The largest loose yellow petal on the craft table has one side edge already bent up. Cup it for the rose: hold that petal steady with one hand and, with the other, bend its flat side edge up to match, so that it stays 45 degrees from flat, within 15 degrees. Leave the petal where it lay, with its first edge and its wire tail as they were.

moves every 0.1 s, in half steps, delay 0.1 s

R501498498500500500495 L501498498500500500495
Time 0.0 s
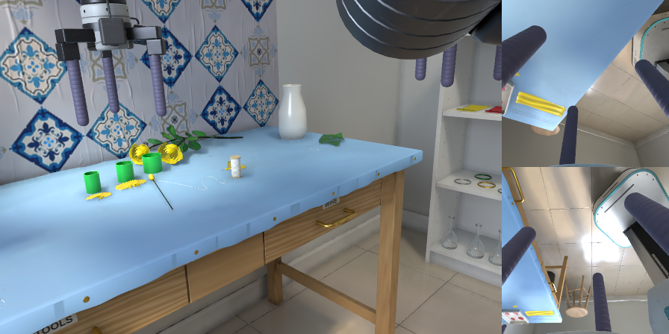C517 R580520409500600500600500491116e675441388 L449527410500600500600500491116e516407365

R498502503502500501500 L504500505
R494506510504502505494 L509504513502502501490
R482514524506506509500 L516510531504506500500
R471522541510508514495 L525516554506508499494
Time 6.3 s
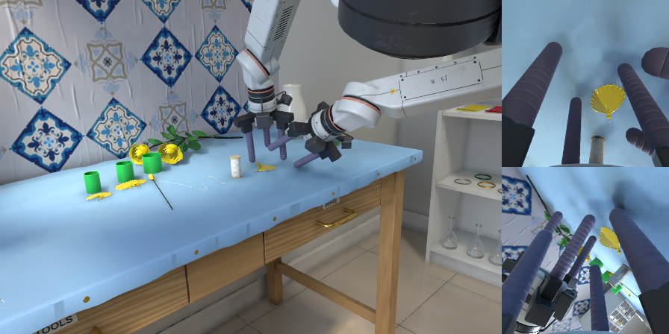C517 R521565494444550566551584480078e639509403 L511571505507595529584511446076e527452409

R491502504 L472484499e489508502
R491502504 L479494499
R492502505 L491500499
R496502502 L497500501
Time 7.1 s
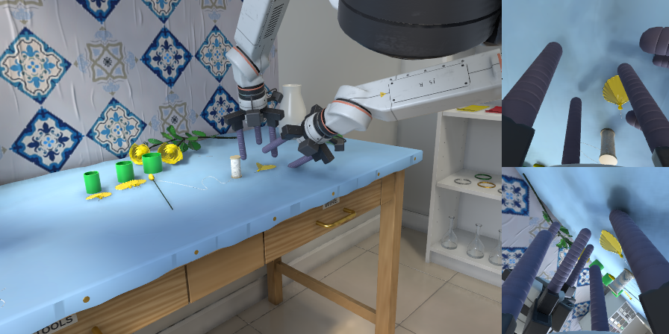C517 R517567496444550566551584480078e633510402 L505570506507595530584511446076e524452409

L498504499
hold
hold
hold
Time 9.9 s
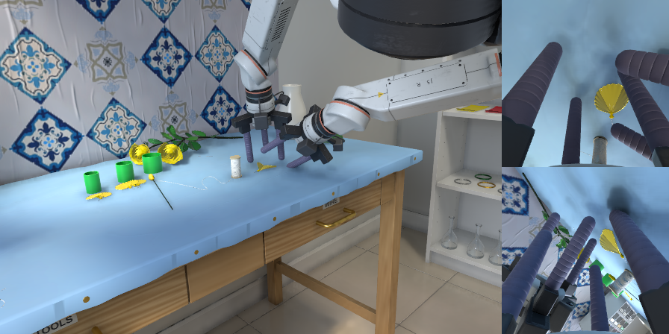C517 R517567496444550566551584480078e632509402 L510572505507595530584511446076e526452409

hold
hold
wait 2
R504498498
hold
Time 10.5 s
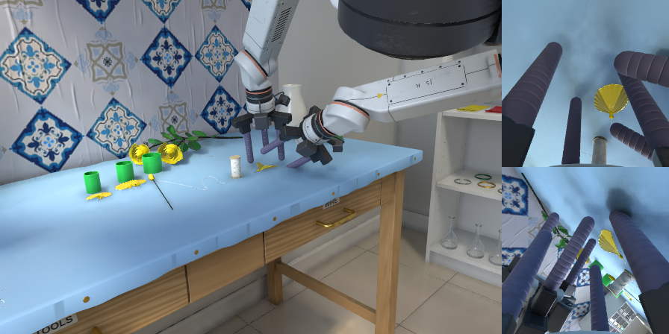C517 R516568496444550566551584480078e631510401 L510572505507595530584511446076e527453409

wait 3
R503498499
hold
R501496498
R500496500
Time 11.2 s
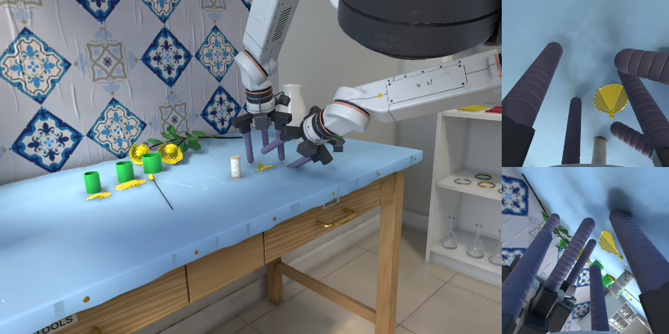C517 R517568497444550566551584479078e631510401 L510572505507595530584511446076e527453409

hold
hold
R501498498
hold
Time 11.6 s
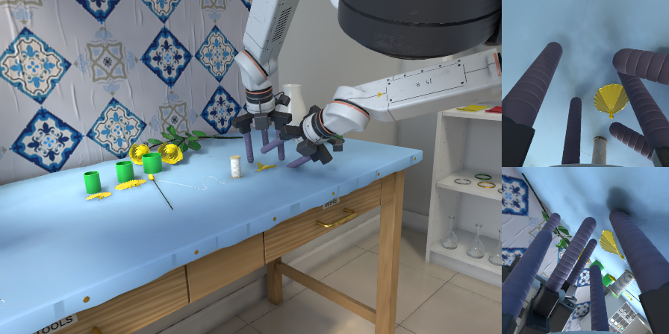C517 R517567497444550566551584480078e631509401 L510572505507595530584511446076e527453409

hold
hold
hold
hold
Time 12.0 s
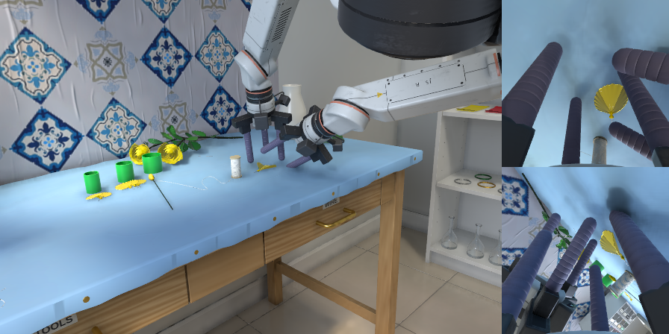C517 R517567497444550566551584480078e631509401 L510572505507595530584511446076e527453409

R499496497
Re492508497
hold
hold
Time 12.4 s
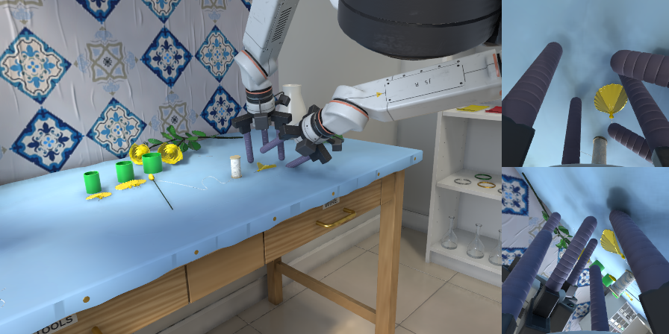C517 R516567497444550566551584479078e631510401 L510572505507595530584511446076e527453409

hold
R505498492
R509496487 L502500497
R513496487 L502496497
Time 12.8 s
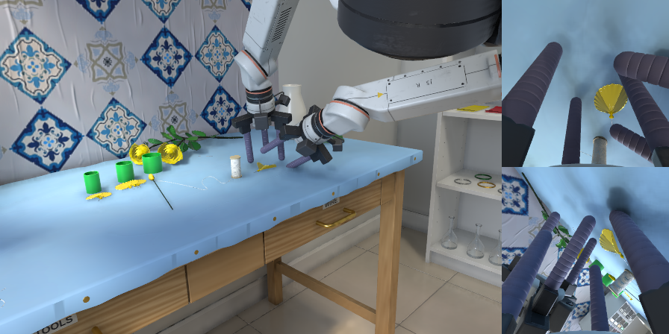C517 R517567496444550566551584480078e631510401 L510572505507595530584511446076e527453409

R516494486 L504492498
R521490478 L508492498
R528486471 L512496496
R529484466 L510502495
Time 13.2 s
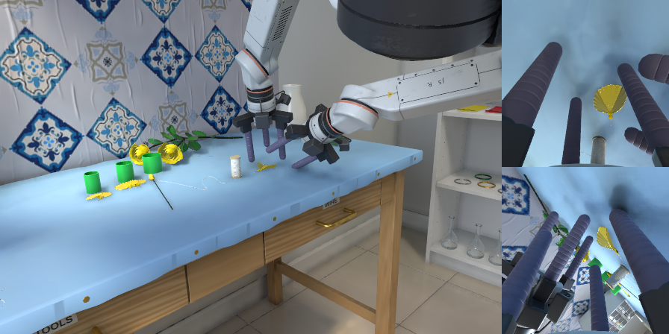C517 R520566492444550566551584480078e638510403 L511572505507595530584511446076e527452409

R527480465 L502506497
R518476464 L494504498
R512476463500498500506e529492502 L485504502
R507474464e522492502 L475502505
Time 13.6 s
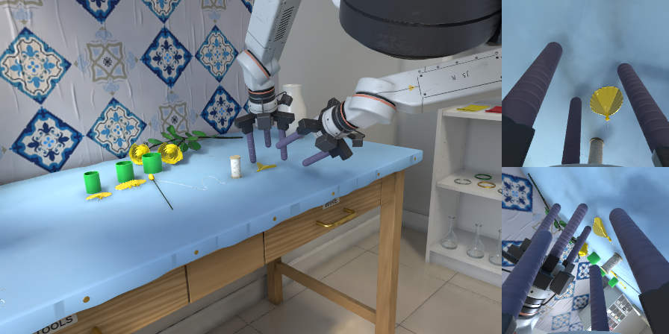C517 R525561485444550566551584480078e648507404 L511572505507595530584510446076e527452409

R503472466500500500516e515488502 L470502507
R498470466e508486503 L468502506
R495468466498500499511e505482503 L468502506
R493472470 L470502507
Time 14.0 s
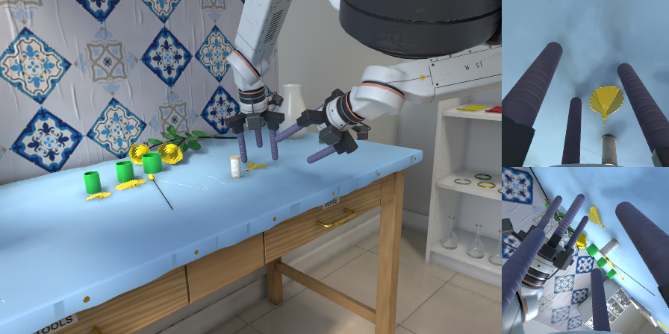C517 R526555477444550566551584480100e652504404 L505572507507595529584510446076e523455410

R493476477500500500510 L467502507
R495482482 L466502509
R496490488 L469502508
R499494494 L470502507
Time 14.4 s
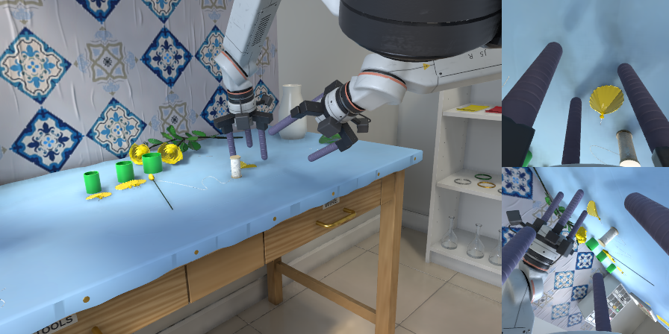C517 R524551472444550566551584480116e653501405 L498572509508595529584510446076e519458410

L470502507
L475502505
L483502504
L492502502
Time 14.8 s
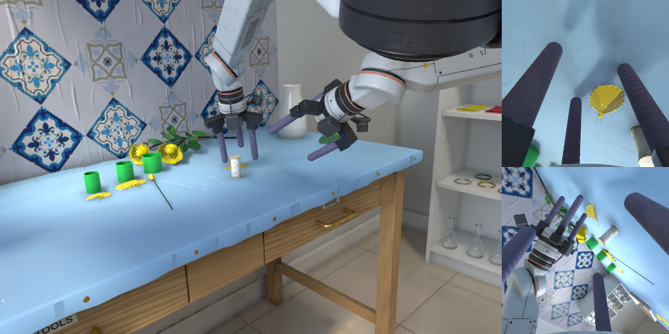C517 R524551472444550566551584480116e653501405 L492572510508595529584510447076e515461411

hold
hold
L501490498
L499476497
L499466494
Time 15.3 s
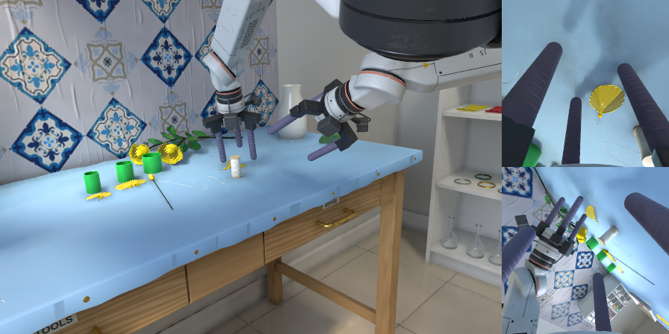C517 R524551472444550566551584480116e653501405 L491572511507595529584510446076e515461411

L497460486502502501505e506478494
L489446476
L483432468500500500517
L475432461
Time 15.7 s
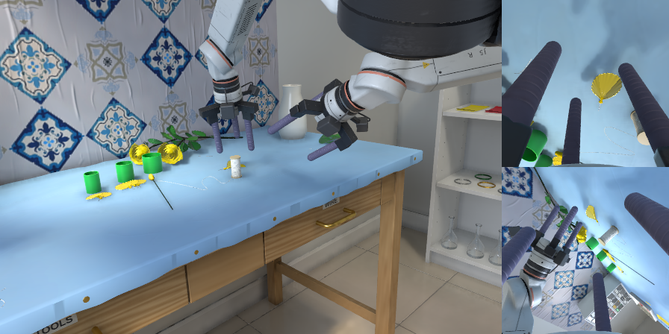C517 R524551472444550566551584480116e653500405 L490564508507595530583511446081e515453408

L473436457500500500511
L475444458
L478450464500500500511
L485464476
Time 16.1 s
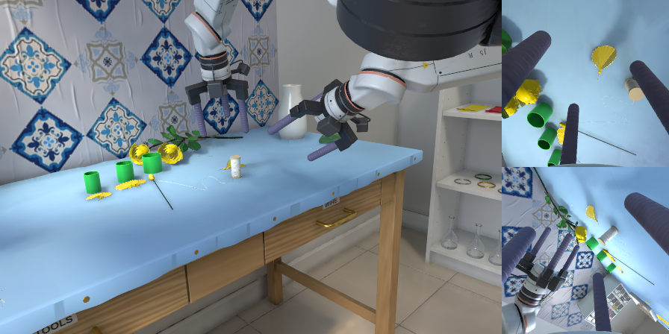C517 R524551472444550566551584480116e653500405 L484550499507595531583511446104e512439400

L493478486
L498490492
hold
hold
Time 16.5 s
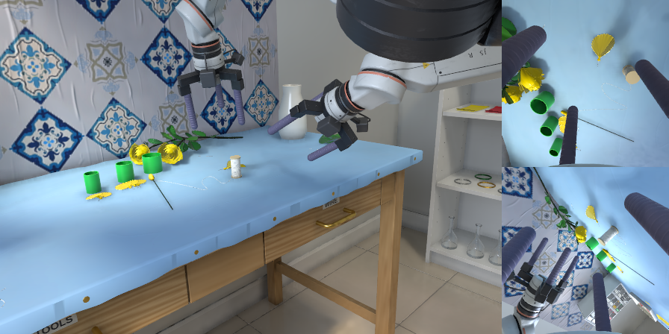C517 R524551472444550566551584480116e653500405 L481545496507595531584511446116e511435397

hold
hold
hold
hold
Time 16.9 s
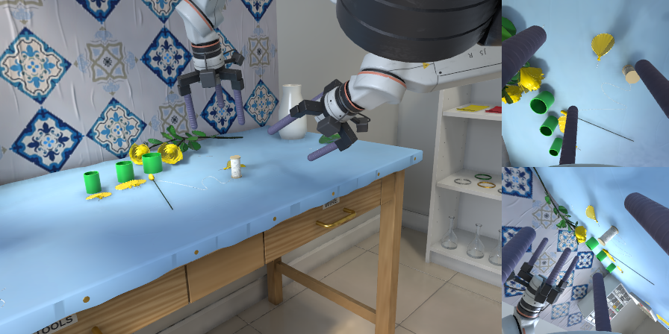C517 R524551472444550566551584480116e653500405 L481545496507595530584511446116e511435397

hold
hold
hold
hold
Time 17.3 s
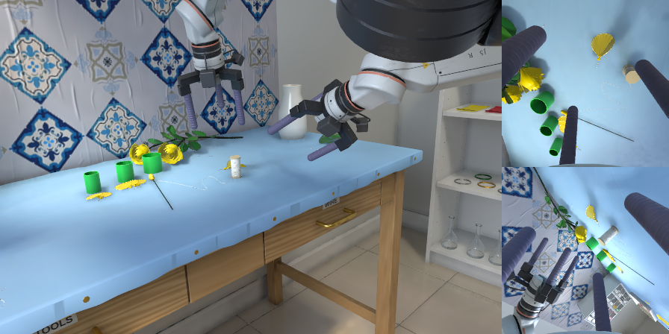C517 R524551472444550566551584480116e653500405 L481545496507595530584511446116e511435397

done
